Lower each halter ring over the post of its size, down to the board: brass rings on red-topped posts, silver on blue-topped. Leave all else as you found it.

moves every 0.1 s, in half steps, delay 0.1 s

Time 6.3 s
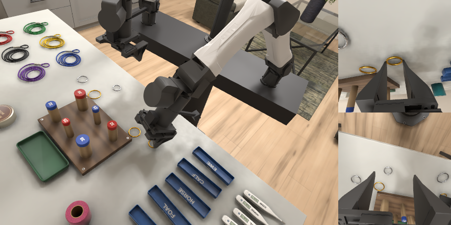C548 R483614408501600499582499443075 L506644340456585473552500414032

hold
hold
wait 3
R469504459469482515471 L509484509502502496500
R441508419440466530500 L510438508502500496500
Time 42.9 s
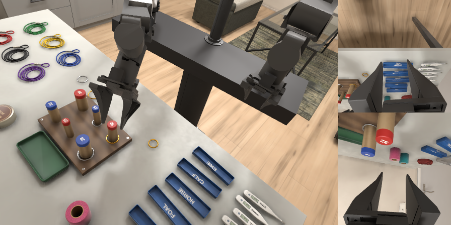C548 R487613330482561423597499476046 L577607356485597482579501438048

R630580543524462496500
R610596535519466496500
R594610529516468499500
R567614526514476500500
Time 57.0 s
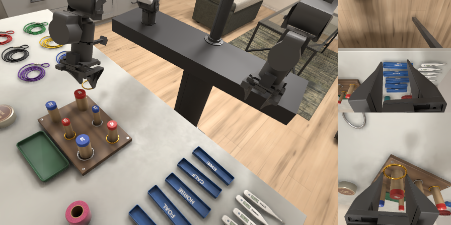C548 R450623378486592464594500466044 L577607357485597482579501438048

R489480435500516500500
R490528448503512500500
R494552460503506500500
R497548475503504500500
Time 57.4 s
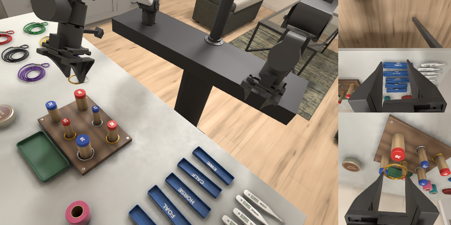C548 R447613365482589458591500459044 L577607357485597482579501438048

R499530481
hold
R499502481
hold
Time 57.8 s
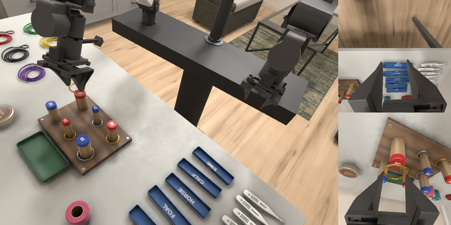C548 R446618365482590460591500459044 L577607357485597482579501438048

hold
R510506498500490497500
R517504507505480494500
R520504511507478493500
hold
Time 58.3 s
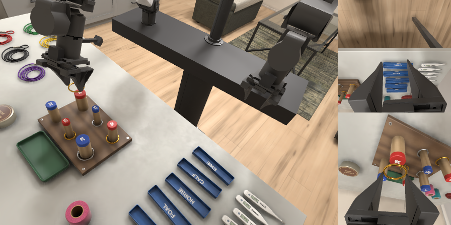C548 R447617364483590459592499461044 L577607357485597482579501438048

hold
hold
hold
hold
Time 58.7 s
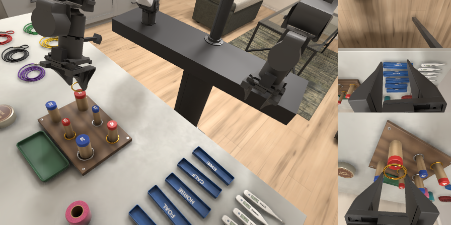C548 R448618366487591461594499466044 L577607357485597482579501438048

R495520489498502501500
R487538482500506503500
R487550482500508503500
R489558484502508503500
R492562489506506501500
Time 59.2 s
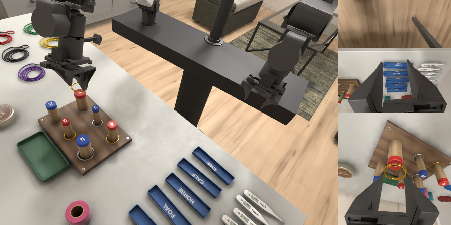C548 R448620365487591461594499465044 L577607357485597482579501438048

R495558493
R497560495506504498500
R497566492504504499500
R497578492506502498500
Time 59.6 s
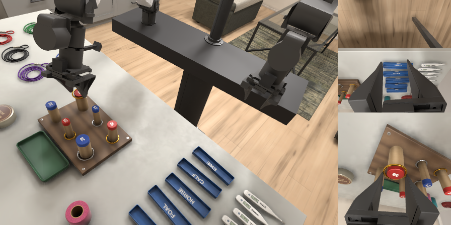C548 R447626365487592463593499464044 L577607357485597482579501438048

R498592494509502499500
R499596498509502499500
R497588500509502499500
R496568498
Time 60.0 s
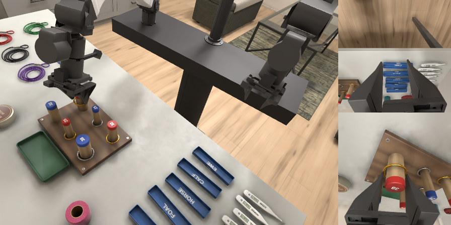C548 R448635365488594467593500464044 L577607357485597482579501438048

R495550496503502500500
R497540495
R498536497
R497538500503502500500
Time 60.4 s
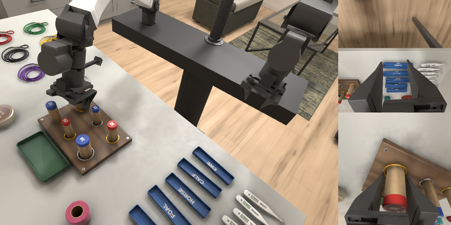C548 R447639365488594468593500464044 L577607357485597482579501438048

R498540501
R498540504504502499500
hold
hold
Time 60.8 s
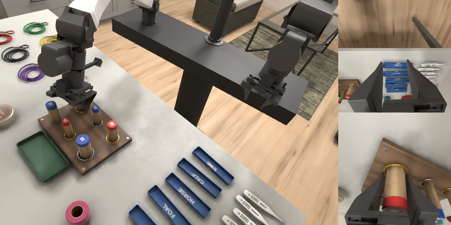C548 R447640365488594468593500464044 L577607357485597482579501438048

R500532503
hold
R500532503504502499510
R500532503504502499508
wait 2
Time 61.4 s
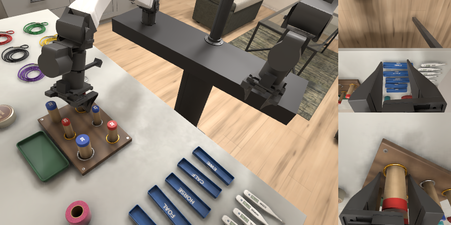C548 R447641365488594468593500464052 L577607357485597482579501438048

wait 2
R501484512503504500500
R499436520500508503500
R498390521496510505500
R494348519489514508500
R480310502472514512500
